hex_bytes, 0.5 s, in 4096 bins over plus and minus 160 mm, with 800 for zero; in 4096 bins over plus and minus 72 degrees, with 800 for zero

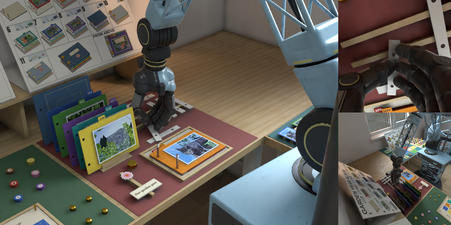R -54 713 1189, -8 99 8, 92 5 39, 0, tips 0 -11 176, 30 9 178, 0 10 178, -30 9 178. Camera 747, 0 50 86, 100 0 0

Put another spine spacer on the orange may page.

80F7FC785800800800FFF8008427E38007EA7F58007DB7F78007DA7F4
